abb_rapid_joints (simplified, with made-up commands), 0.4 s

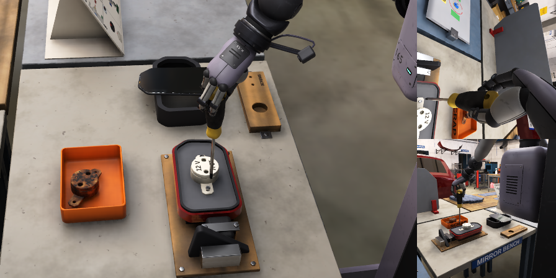R joints 164 -13 22 124 -24 6 3, 457 17 265, 21 -20 -96, 74 67 2, 25, tips 13 18 105, 21 56 105, 5 56 105, -8 36 47. Torso joints 809. Base. Camera 665 871 969, -17 -73 -67, -98 18 6
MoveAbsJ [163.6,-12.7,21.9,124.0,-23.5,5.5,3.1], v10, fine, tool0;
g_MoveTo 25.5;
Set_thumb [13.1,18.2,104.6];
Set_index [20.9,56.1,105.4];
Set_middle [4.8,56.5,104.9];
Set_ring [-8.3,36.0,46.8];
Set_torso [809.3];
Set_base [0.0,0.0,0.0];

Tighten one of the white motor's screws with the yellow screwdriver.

MoveAbsJ [164.2,-14.5,22.0,123.8,-23.1,5.7,3.3], v20, fine, tool0;
g_MoveTo 10.8;
Set_thumb [16.0,47.0,94.6];
Set_index [18.4,41.3,100.3];
Set_middle [5.1,43.5,99.8];
Set_ring [-8.3,36.0,46.7];
